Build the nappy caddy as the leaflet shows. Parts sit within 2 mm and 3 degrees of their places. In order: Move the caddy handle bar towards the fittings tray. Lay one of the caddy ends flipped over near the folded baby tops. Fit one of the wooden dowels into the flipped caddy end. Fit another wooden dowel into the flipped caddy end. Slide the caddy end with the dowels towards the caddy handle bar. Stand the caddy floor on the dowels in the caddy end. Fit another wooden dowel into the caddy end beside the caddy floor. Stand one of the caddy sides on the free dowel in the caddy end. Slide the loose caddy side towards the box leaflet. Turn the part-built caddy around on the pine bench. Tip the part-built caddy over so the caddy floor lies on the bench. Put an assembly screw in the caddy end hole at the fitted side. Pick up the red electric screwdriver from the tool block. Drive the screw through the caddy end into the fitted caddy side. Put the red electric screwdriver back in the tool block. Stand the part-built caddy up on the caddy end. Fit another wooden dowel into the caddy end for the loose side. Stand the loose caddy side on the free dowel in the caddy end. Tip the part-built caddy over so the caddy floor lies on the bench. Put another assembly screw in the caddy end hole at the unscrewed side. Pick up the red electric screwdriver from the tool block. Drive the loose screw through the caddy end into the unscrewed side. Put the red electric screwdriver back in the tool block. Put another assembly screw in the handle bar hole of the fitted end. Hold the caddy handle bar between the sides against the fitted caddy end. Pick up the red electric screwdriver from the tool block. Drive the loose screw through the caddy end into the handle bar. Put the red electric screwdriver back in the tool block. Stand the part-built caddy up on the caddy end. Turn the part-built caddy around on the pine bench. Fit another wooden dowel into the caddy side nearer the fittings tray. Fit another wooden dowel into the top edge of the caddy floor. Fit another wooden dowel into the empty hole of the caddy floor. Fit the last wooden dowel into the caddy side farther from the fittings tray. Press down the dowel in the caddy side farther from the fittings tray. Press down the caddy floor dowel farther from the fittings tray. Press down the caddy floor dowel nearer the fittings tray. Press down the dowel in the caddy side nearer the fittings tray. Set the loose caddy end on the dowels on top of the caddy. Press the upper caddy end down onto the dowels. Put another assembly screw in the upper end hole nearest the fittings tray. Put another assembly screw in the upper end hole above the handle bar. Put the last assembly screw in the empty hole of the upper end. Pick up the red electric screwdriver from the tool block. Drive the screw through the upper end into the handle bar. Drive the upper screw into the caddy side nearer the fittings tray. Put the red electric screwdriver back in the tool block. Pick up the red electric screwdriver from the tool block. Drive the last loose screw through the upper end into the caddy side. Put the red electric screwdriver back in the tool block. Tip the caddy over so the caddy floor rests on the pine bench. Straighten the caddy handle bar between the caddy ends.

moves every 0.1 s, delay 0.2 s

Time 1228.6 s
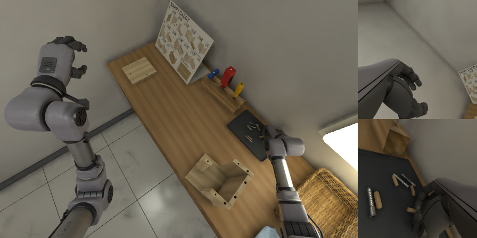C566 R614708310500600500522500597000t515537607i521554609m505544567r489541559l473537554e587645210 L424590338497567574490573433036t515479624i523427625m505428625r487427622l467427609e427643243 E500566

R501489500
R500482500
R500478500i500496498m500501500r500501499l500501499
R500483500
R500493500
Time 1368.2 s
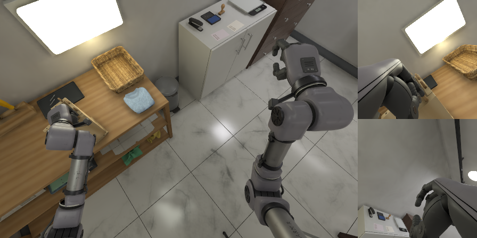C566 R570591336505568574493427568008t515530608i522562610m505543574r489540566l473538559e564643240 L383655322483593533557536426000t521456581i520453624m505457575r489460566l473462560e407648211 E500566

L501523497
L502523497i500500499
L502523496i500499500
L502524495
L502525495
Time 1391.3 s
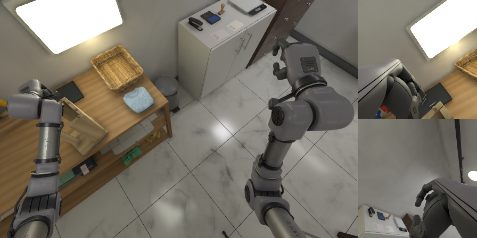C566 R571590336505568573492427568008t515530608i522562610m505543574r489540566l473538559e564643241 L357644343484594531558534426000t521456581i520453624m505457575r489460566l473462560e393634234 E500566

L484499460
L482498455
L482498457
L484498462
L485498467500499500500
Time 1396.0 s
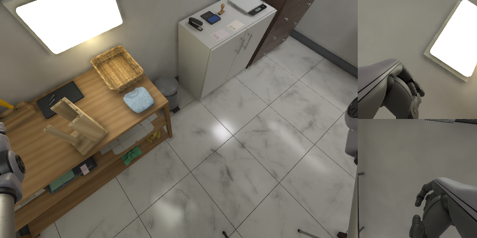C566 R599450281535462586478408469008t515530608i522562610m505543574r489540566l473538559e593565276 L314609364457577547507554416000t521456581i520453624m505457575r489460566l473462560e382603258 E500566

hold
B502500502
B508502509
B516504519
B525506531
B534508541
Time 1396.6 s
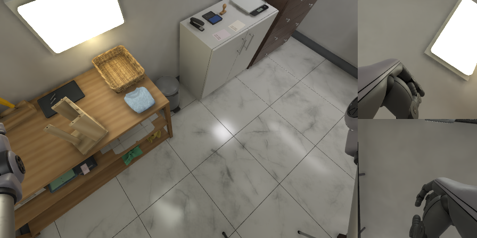C566 R599450281535462586478408469008t515530608i522562610m505543574r489540566l473538559e593565276 L314609364458578547507554416000t521456581i520453624m505457575r489460566l473462560e382603258 E500566

B542509550
B549512559
B555514567
B560516574
B564517578
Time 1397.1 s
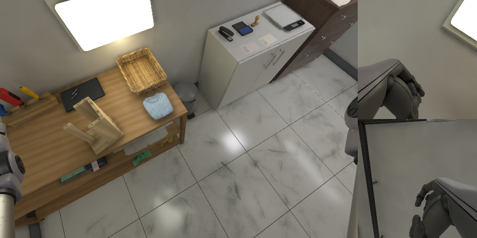C566 R599450282535462586478408469008t515530608i522562610m505543574r489540566l473538559e593565276 L314609364458577547507554416000t521456581i520453624m505457575r489460566l473462560e382603257 E500566

B567518581
L499499501 B568519583
B571520587
B569520585
B568519583
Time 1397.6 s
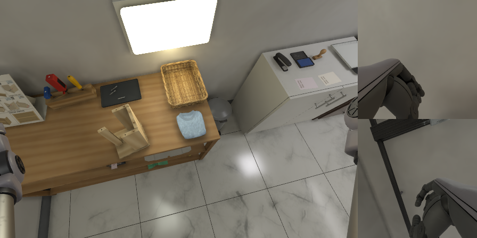C566 R599450281536462586478408469008t515530608i522562610m505543574r489540566l473538559e593565276 L314609364458577547507555416000t521456581i520453624m505457575r489460566l473462560e382602257 E500566

B567518582
B562516575
B557515569
R500501499 B552514564
B546512556
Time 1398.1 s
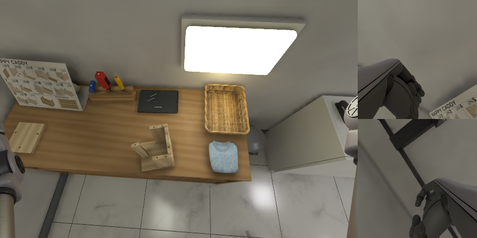C566 R599450281536462586478408469008t515530608i522562610m505543574r489540566l473538559e593565276 L314609364458578547507554416000t521456581i520453624m505457575r489460566l473462560e382602258 E500566

B538509546
B530507537
B521504526
B513503516
hold
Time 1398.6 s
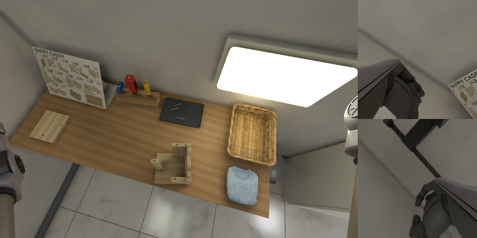C566 R599450281536462585478408469008t515530608i522562610m505543574r489540566l473538559e593566276 L314609364458577547507554416000t521456581i520453624m505457575r489460566l473462560e382602257 E500566

hold
hold
hold
hold
hold
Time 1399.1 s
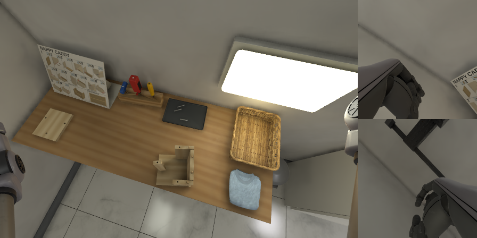C566 R599450281535462586478408469008t515530608i522562610m505543574r489540566l473538559e593566276 L314609364458577547507554416000t521456581i520453624m505457575r489460566l473462560e382602258 E500566

hold
R500501500 L500501500
R500504500e500504500 L500504500e500504500
R500508500e500508500 L500508500e500508500
R500512500e499511500 L500512500e500512500
R500515500e499514500 L500514500e500515500
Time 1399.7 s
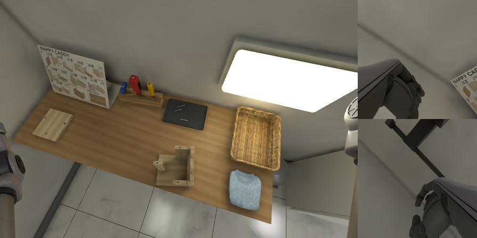C566 R599450281535462586478408469008t515530608i522562610m505543574r489540566l473538559e593566276 L314609364458578547507554416000t521456581i520453624m505457575r489460566l473462560e382602258 E500566

R500518500e499518500 L500518500e500519500
R500521500e500522500 L500522500e500522500
R500525500e502526499 L500526500e500524500
R500528500e504529498 L500528500e500524499
R500526500e504527498 L500526500e500523499
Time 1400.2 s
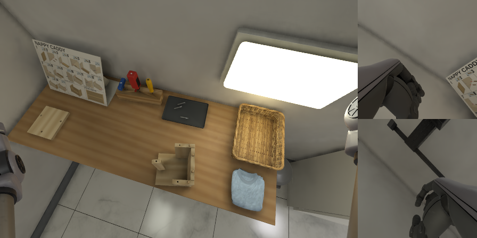C566 R599450281535462586478408469008t515530608i522562610m505543574r489540566l473538559e594566275 L314609364457577547507554416000t521456581i520453624m505457575r489460566l473462560e382603258 E500566

R500523500e501523500 L500522500e500522500
R500520500e500520500 L500520500e500521500
R500521500e499520500 L500520500e500521500
R500521500e500521500 L500522500e500522500
R500522500e500522500 L500522500e500522500
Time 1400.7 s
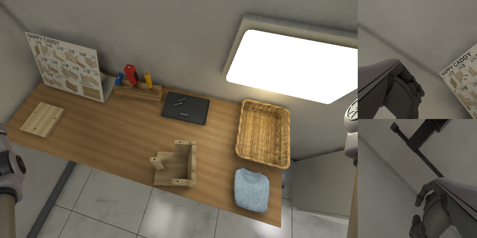C566 R599452281535462586478408469008t515530608i522562610m505543574r489540566l473538559e595568275 L314611364457577547507554416000t521456581i520453624m505457575r489460566l473462560e382603257 E500566

R500521500e500521500 L500521500e500521500
R500521500e500521500 L500521500e500521500
R500519500e499519500 L500520500e500520500
R500520501e500520500 L500520500e500520500
R500520500e500520500 L500520500e500520500
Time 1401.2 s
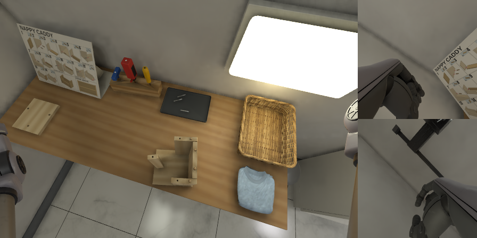C566 R599452281535462586478408469008t515530608i522562610m505543574r489540566l473538559e594568275 L314611364457577547507554416000t521456581i520453624m505457575r489460566l473462560e382603257 E500566

R500521500e500521500 L500521500e500521500
R500521500e500521500 L500521500e500521500
R500520500e500520500 L500520500e500521500
R500521500e500521500 L500520500e500521500
R500520500e500520500 L500520500e500521500
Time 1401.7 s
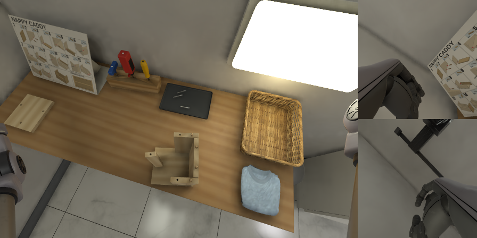C566 R599452281535462586478408469008t515530608i522562610m505543574r489540566l473538559e595568275 L314611364457577547507554416000t521456581i520453624m505457575r489460566l473462560e382603257 E500566

R500521500e500521500 L500520500e500521500
R500520500e499520500 L500520500e500521500
R500522500e501522500 L500522500e500522500
R500521500e500521500 L500521500e500521500
R500521500e500521500 L500522500e500522500
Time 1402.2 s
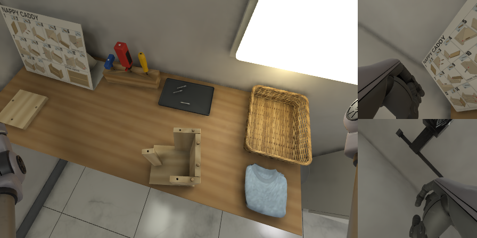C566 R599452281535462586478408469008t515530608i522562610m505543574r489540566l473538559e594568275 L314610364457577547507554416000t521456581i520453624m505457575r489460566l473462560e382603257 E500566

R500521500e500520500 L500521500e500521500
R500521500e500521500 L500521500e500521500
R500520500e500520500 L500520500e500520500
R500520500e499520500 L500520500e500520500
R500520500e499520500 L500520500e500521500
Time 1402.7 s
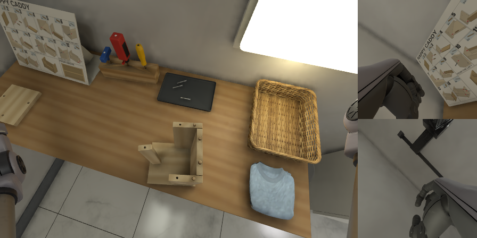C566 R599452281535462586478408469008t515530608i522562610m505543574r489540566l473538559e594568275 L314611364457577547507554416000t521456581i520453624m505457575r489460566l473462560e382603257 E500566

R500521500e500521500 L500521500e500521500
R500521500e501522500 L500521500e500521500
R500521500e501521500 L500521500e500521500
R500520500e499520500 L500521500e500521500
R500520500e500520500 L500520500e500520500
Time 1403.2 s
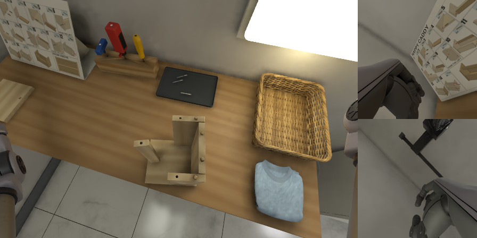C566 R599452281535462586478408469008t515530608i522562610m505543574r489540566l473538559e595568275 L314611364457577547507554416000t521456581i520453624m505457575r489460566l473462560e382603257 E500566

R500521500e500521500 L500520500e500520500
R500520500e499520500 L500519500e500520500
R500517500e497516502 L500517500e500520501
R500513500e495512503 L500513500e499518501
R500509500e497509502 L500509500e499512500
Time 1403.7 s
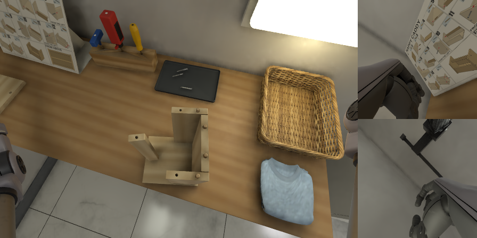C566 R599451281535462586478408469008t515530608i522562610m505543574r489540566l473538559e594567275 L314610364458578547507554416000t521456581i520453624m505457575r489460566l473462560e382603258 E500566

R500505500e499505501 L499505500e500506500
hold
hold
R500501500
hold
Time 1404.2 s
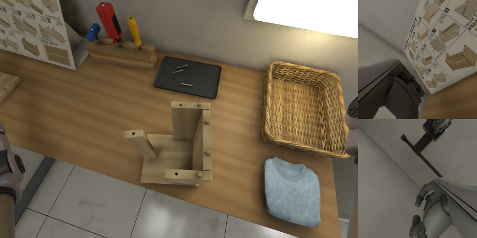C566 R599450281535462586478408469008t515530608i522562610m505543574r489540566l473538559e593565276 L314608364457577547507554416000t521456581i520453624m505457575r489460566l473462560e382602258 E500566

hold
L500511500
L499521499
L498527499499500500500
L498524499
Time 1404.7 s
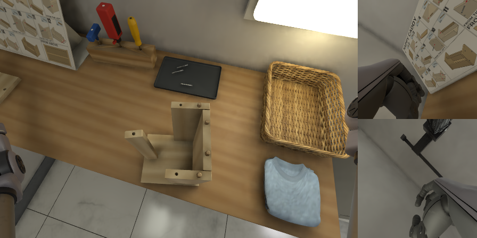C566 R599450281535462586478408469008t515530608i522562610m505543574r489540566l473538559e593566276 L314613364458578547507554416000t521456581i520453624m505457575r489460566l473462560e382604257 E500566

L499515500
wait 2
L500500500
L500502500
L500511500
L501520501
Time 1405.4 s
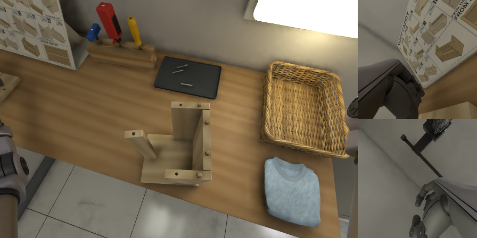C566 R599450281535462586478408469008t515530608i522562610m505543574r489540566l473538559e593566276 L313619364457578546507554416000t521456581i520453624m505457575r489460566l473462560e383605257 E500566

L501527500
L500525497
L497519488
L494508478
L493501472500500501500
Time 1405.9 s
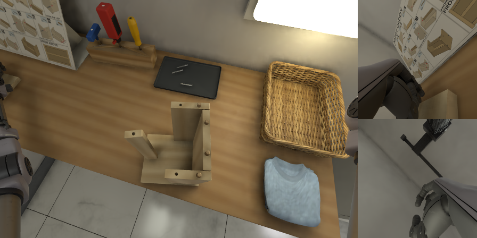C566 R599450281535462586478408469008t515530608i522562610m505543574r489540566l473538559e593566276 L313630363458578546507554416000t521456581i520453624m505457575r489460566l473462560e384608255 E500566

L494501470
L495501471
L495500471
L494500472i500503499
L494500471
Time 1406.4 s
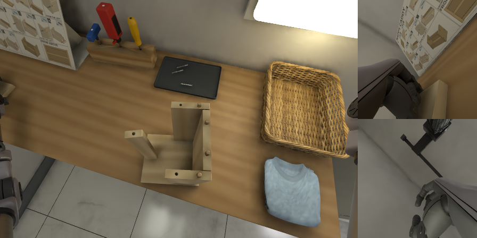C566 R599450281535462586478408469008t515530608i522562610m505543574r489540566l473538559e593566276 L310630349457577546506554416000t521456581i521451625m505457575r489460566l473462560e374614237 E500566

L494500472i500504499
L495501472
L495501476
L496500480
L498500488i500503499
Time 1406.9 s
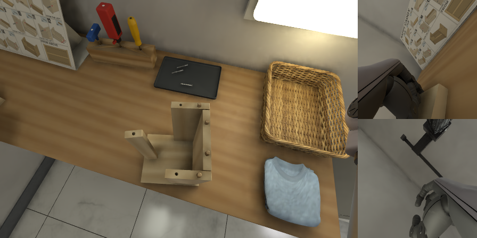C566 R599450281535462586478408469008t515530608i522562610m505543574r489540566l473538559e593566276 L307630335457577546506554416000t521456581i520453624m505457575r489460566l473462560e365609219 E500566

L500499496
L501490502i500502499
L501480505
L501471504i500499500
L500471501
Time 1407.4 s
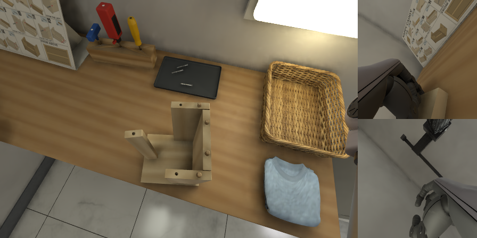C566 R599450281535462586478408469008t515530608i522562610m505543574r489540566l473538559e593566276 L307628332457577546506554416000t521456581i520455624m505457575r489460566l473462560e362605215 E500566

L500475499
L500481499
L500490499
hold
hold
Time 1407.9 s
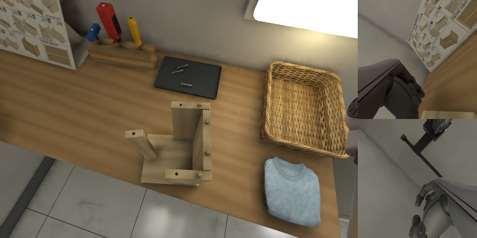C566 R599450281535462586478408469008t515530608i522562610m505543574r489540566l473538559e593566276 L307616332457577546506554416000t521457580i520456623m505457575r489460566l473462560e359597214 E500566

L500500500
L499500500500500501500
L492500496496500507500
L484501491492499514500
L477500486487499521500
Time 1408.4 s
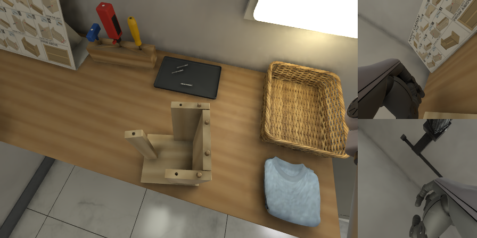C566 R599450281535462586478408469008t515530608i522562610m505543574r489540566l473538559e593566276 L306616332454577545505553415000t521457580i520456623m505457575r489460566l473462560e358597214 E500566

L474501483484499525500
L473499482483499526500
L473499480482498526500
L474498479481498526500
L475498479480498525500
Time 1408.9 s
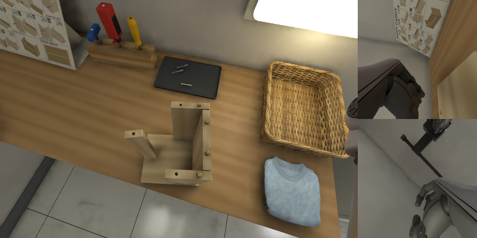C566 R599450281535462586478408469008t515530608i522562610m505543574r489540566l473538559e593566276 L292615323424560526489527404000t521457580i520456623m505457575r489460566l473462560e358596213 E500566

L476497479479498524500
L477496479479497524500
L479495478479497523500
L480495477478497523500
L481494477477497522500
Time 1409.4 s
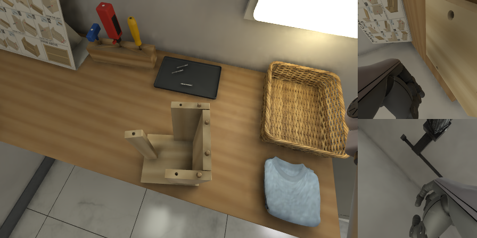C566 R599450281535462586478408469008t515530608i522562610m505543574r489540566l473538559e593566276 L279612311404528506490487401000t521457580i520456623m505457575r489460566l473462560e358596213 E500566

L483494478477497521500
L485493479477497521500
L486492479477497520500
L487492480476496520500
L488491480475496520500
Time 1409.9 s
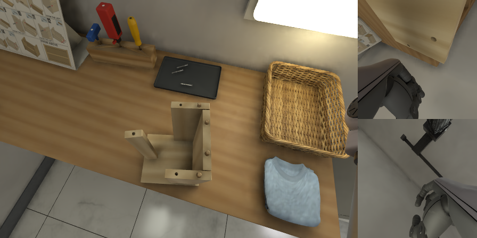C566 R599450281535462586478408469008t515530608i522562610m505543574r489540566l473538559e593566276 L270607300401490498507448415000t521457580i520456623m505457575r489460566l473462560e358596211 E500566

L491491481475495519500
L493491481475495519500
L494492482475495518500
L495492483475495518500
L497491484475494518500
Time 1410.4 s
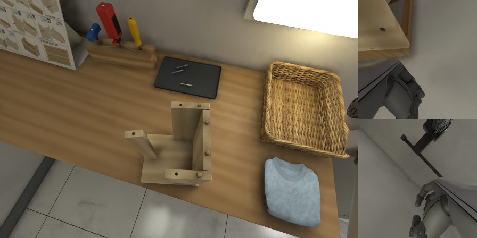C566 R599450281535462586478408469008t515530608i522562610m505543574r489540566l473538559e593566276 L265601290410456503536424446000t521457580i520456623m505457575r489460566l473462560e358597210 E500566

L498492485475494518500
L500492486475494517500
L501493487474493517500
L503493488474493517500
L504495489475493517500
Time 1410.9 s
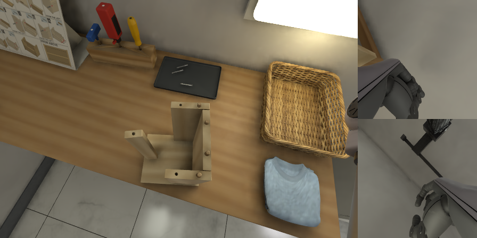C566 R599450281535462586478408469008t515530608i522562610m505543574r489540566l473538559e593566276 L265596284427434520564424486000t521457580i520456623m505457575r489460566l473462560e358597208 E500566

L505495490475493517500
L506497491475493517500
L507498492475493517500
L508499492475492517500
L510500493476492518500
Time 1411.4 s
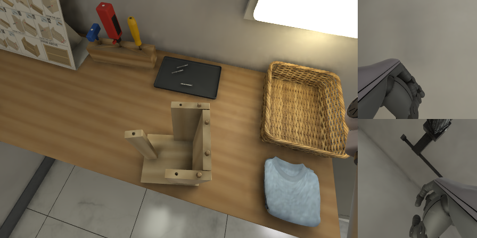C566 R599450281535462586478408469008t515530608i522562610m505543574r489540566l473538559e593566276 L268593280445429543583450524000t521457580i520456623m505457575r489460566l473462560e358598205 E500566

L511501494476492518500
L512503494475492518500
L512504495476492518500
L513506495476492519500
L514508495477492519500
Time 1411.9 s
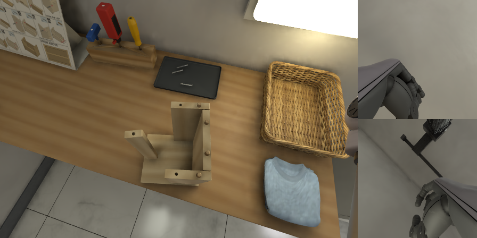C566 R599450281535462586478408469008t515530608i522562610m505543574r489540566l473538559e593566276 L274594277459437566587495549000t521457580i520456623m505457575r489460566l473462560e358598202 E500566

L516509495477493519500
L516511494477493520500
L516513494477493520500
L517516493477493521500
L518518492478494521500
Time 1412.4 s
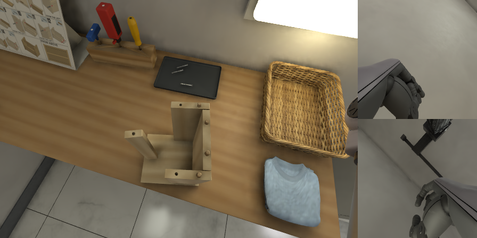C566 R599450281535462586478408469008t515530608i522562610m505543574r489540566l473538559e593566276 L282601275468455583572545552000t521457580i520456623m505457575r489460566l473462560e359599198 E500566

L519520491478495522500
L520521489479496522500
L520523488479496523500
L521525485479497524500
L521526483479498524500
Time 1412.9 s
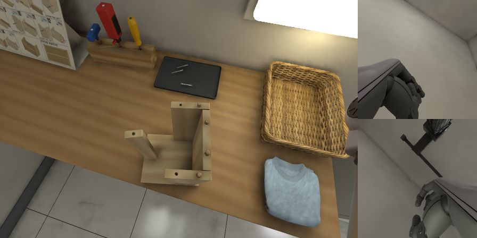C566 R599450281535462586478408469008t515530608i522562610m505543574r489540566l473538559e593566276 L292612270473477593542585533000t521457580i520456623m505457575r489460566l473462560e359598193 E500566

L520525482481499522500
L518524482483500520500
L515519484487501516500
L511513488491501512500
L506507493495501507500
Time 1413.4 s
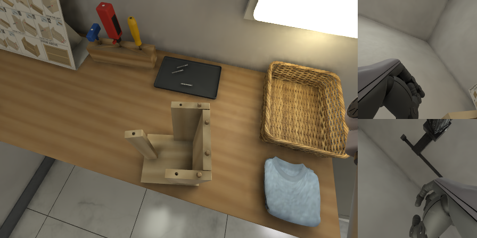C566 R599450281535462586478408469008t515530608i522562610m505543574r489540566l473538559e593566276 L302625262475497597506600504000t521457580i520456623m505457575r489460566l473462560e359597188 E500566

hold
hold
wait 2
L500501500
R500505500e500505500 L500505500e500506500
R500512500e500512500 L500511500e500512500
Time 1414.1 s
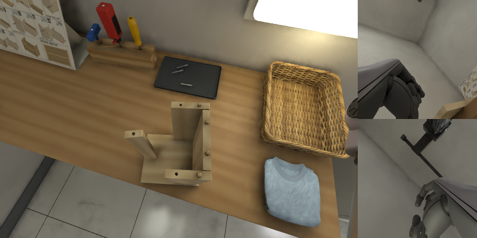C566 R599450281535462586478408469008t515530608i522562610m505543574r489540566l473538559e593566276 L303627260476500597500600500000t521457580i520456623m505457575r489460566l473462560e359597187 E500566

R500516500e499516500 L500516500e500516500
R500513500e499513501 L500514500e499514500
R500507500
hold
hold
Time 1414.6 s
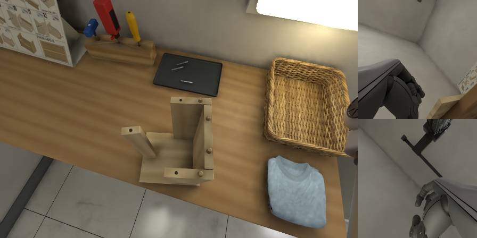C566 R599450281535462586478408469008t515530608i522562610m505543574r489540566l473538559e593566276 L303627260476500597500600500000t521457580i520456623m505457575r489460566l473462560e359597187 E500566

hold
hold
Li500498501
Lt500499507i501489504m500500504r500500501
Lt498506527i502474506m500498520r500501513l500502505
Lt496530542i504456504m500478542r500492537l500499526
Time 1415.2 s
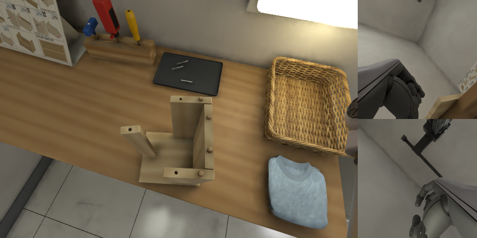C566 R599450281535462586478408469008t515530608i522562610m505543574r489540566l473538559e593566276 L303627260476500597500600500000t521456581i520455624m505457575r489460566l473462560e359597187 E500566

Lt495553535i505450498m500445545r497456553l496475546
Lt496549517m500446530r495439543l489445541
Lt498530502i502480495m500459510r496447519l488441520
Lt499512498m500481500r498472502
Lr499487498l496482494
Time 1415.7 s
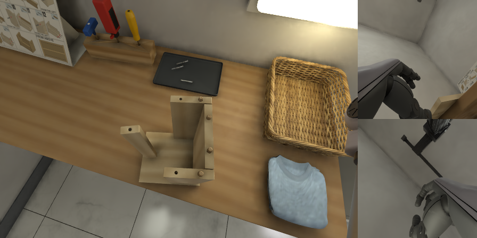C566 R599450281535462586478408469008t515530608i522562610m505543574r489540566l473538559e593566276 L303627260476500597500600500086t515505624i525402627m505407626r486414624l467428610e359597187 E500566

Ll498492496
L500500502t500498501i500499500m500502500r500499499l500502501
L500500514t500494501i500502500m500506500r500505499l502507503
L500500527t500491501i499506500m500509500r501509500l502509504
L500500534t500489501i499509500m500510500r501510500l502509503
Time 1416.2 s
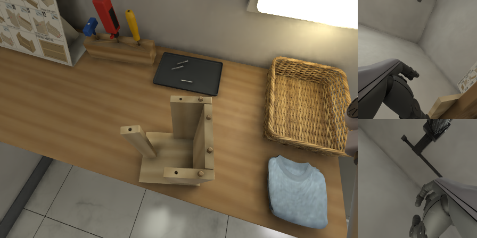C566 R599450281535462586478408469008t515530608i522562610m505543574r489540566l473538559e593566276 L303627261476500597500600500096t515511623i525399626m505395625r484396622l461402605e359598188 E500566

L500501534t500489500i499509499m500511500r501511500l502508502
L499501527t500492500i499509499m500511500r501511500l502509501
L499501519i499509500m500511500r501511500l502509500
L500500510t500499498i499510500m500511500r501511500l502509500
L500500503t500496500i499511500m500512500r501511500l501505500
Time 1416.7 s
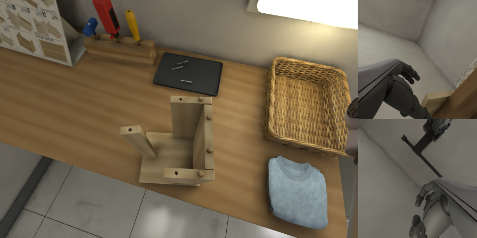C566 R599450281536462586478408469008t515530608i522562610m505543574r489540566l473538559e593566276 L304627276476500597500600500069t515496625i524412625m505412625r486412622l464416609e361603195 E500566

Lt500492500i499506500m500505500r500505500l501504500
Lt500489500i500504500m500505500r500505500
Lt500489500i500503500m500503500
Lt500495500i500505500
Lt501480496i499513497m500507498
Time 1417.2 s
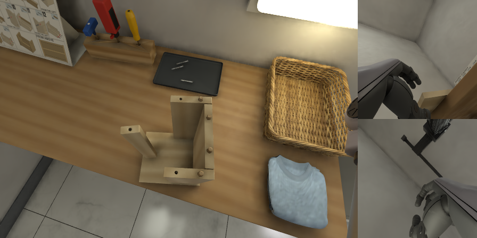C566 R599450281535462586478408469008t515530608i522562610m505543574r489540566l473538559e593566276 L304627277476500597500600500049t515487624i523423626m505423625r487424622l466424609e361603195 E500566

L500500502t500499500i500501500m500501500
L497500512t500500501i500497500m500499500
L493500524t500507502
L491500534
L490500536
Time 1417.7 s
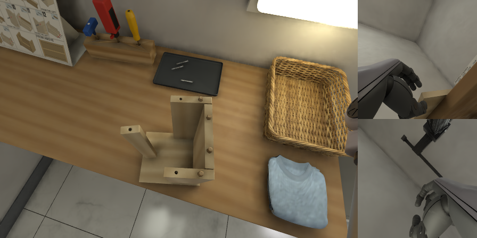C566 R599450281535462586478408469008t515530608i522562610m505543574r489540566l473538559e593566276 L303627280476500597500600500038t515480624i523427625m505427625r487426622l466425609e362606200 E500566

L492500531
L494500522
L496500511
L498500504
hold
